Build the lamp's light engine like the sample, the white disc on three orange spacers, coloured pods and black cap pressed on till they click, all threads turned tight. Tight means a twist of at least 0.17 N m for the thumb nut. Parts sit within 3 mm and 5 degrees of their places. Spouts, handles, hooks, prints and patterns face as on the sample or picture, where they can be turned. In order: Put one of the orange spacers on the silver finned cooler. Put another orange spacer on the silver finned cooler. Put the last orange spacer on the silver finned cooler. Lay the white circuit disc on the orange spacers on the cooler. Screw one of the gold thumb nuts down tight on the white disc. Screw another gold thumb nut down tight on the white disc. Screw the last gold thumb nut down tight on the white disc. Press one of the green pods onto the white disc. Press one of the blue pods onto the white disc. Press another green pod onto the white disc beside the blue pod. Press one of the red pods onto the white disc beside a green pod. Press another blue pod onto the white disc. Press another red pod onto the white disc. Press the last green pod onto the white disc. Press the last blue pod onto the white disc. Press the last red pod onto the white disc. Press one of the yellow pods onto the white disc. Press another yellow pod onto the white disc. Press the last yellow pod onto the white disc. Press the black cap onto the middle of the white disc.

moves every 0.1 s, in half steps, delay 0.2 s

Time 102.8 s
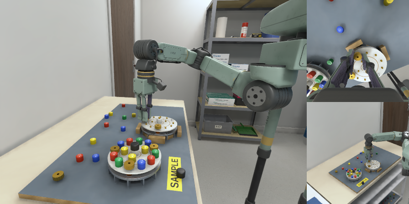C516 R495558399500600500576500565022e559502462

R499500498500618500500e500500500
R499500498500618500500e497502499
R499500498500618500500e498504501
R499500498500618500500e498504501
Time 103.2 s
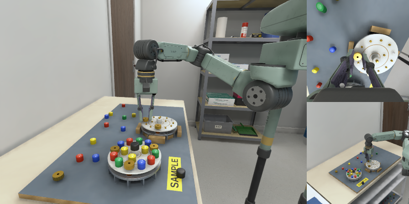C516 R495558399500600500599500484022e559501462

R499500498500616500500e501494497
R499500498500618500500e500500500
R497500499500616500500e500498500
R497500499500618500500e496506502
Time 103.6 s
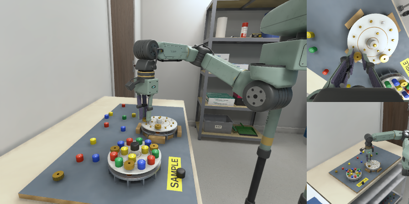C516 R495558399500600500551500414022e559501462

R497500499500620500500
R498500501500616500500e500500500
R498500501500616500500e500500500
R498500501500618500500e499508503
